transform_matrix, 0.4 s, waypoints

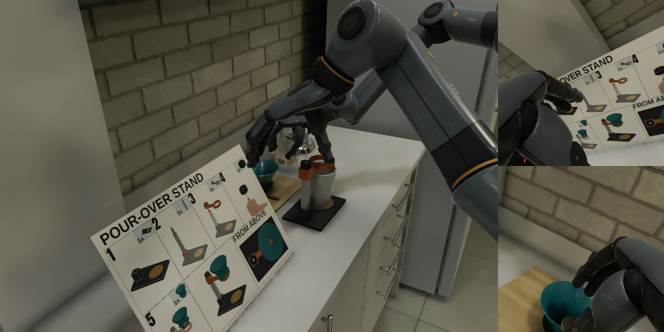R 671 -262 975, 37 26 -89, 93 -19 33, 36, tips 17 21 123, 26 73 125, 6 73 125, -15 73 121. L 574 193 1182, 0 0 -100, -100 0 0, 96, tips 17 13 122, 29 -106 123, 6 -107 125, -18 -107 121. Base. Camera 491 783 1466, 23 -86 -45, -97 -23 -5
right matrix: 0.083 0.926 0.368 0.671 0.947 -0.188 0.260 -0.262 0.310 0.327 -0.893 0.975; gripper: 0.036; thumb: 0.017 0.021 0.123; index: 0.026 0.073 0.125; middle: 0.006 0.073 0.125; ring: -0.015 0.073 0.121
left matrix: 0.001 -1.000 -0.002 0.574 -1.000 -0.001 -0.001 0.193 0.001 0.002 -1.000 1.182; gripper: 0.096; thumb: 0.017 0.013 0.122; index: 0.029 -0.106 0.123; middle: 0.006 -0.107 0.125; ring: -0.018 -0.107 0.121
base: 0.000 0.000 0.000

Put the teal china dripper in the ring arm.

right matrix: -0.094 0.915 0.392 0.667 0.940 -0.048 0.337 -0.272 0.328 0.400 -0.856 0.967; middle: 0.006 0.074 0.125
left matrix: 0.001 -1.000 -0.002 0.574 -1.000 -0.001 0.000 0.194 0.000 0.002 -1.000 1.182
